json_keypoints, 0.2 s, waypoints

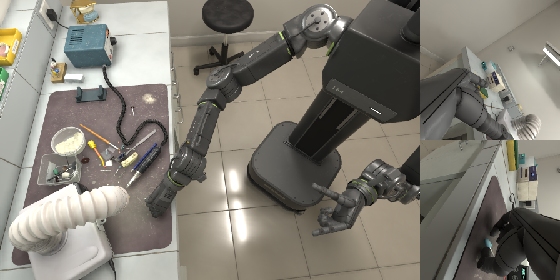R 701 -307 2, 26 -54 -80, 90 43 0, 12, tips 14 23 91, 14 58 92, 6 37 61, -8 34 54, -18 32 47. L 497 45 219, 55 -82 13, -83 -53 17, 60, tips 13 11 103, 13 -88 104, 5 -37 62, -8 -33 55, -18 -33 50. Camera 720 -81 753, -35 -27 -90, -63 78 1
{"right": {"points": [670.0, -241.2, 97.4, 687.2, -313.4, 1.7, 715.6, -299.7, 1.7], "thumb": [14.2, 23.1, 90.7], "index": [14.1, 57.9, 91.7], "middle": [5.6, 36.7, 61.4], "ring": [-8.0, 33.6, 54.3], "little": [-17.6, 32.4, 47.5]}, "left": {"points": [431.4, 144.1, 203.0, 464.1, 24.1, 225.9, 530.7, 66.3, 212.0], "thumb": [12.7, 10.6, 103.2], "index": [12.9, -87.6, 104.3], "middle": [5.4, -36.7, 62.4], "ring": [-8.4, -33.5, 55.4], "little": [-18.0, -33.1, 49.7]}}

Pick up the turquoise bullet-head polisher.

{"right": {"points": [674.1, -248.5, 105.0, 689.9, -315.9, 5.8, 717.2, -302.6, 5.8], "thumb": [14.4, 23.3, 90.7], "index": [13.9, 56.2, 91.7], "middle": [5.6, 36.8, 61.5], "ring": [-8.1, 33.7, 54.2], "little": [-17.8, 32.5, 48.6]}, "left": {"points": [431.2, 144.0, 203.0, 464.0, 24.0, 225.9, 530.5, 66.2, 212.1], "thumb": [12.6, 10.3, 103.3], "index": [13.2, -89.0, 104.2], "middle": [5.1, -36.2, 63.0], "ring": [-8.4, -33.3, 56.0], "little": [-17.8, -33.2, 49.6]}}
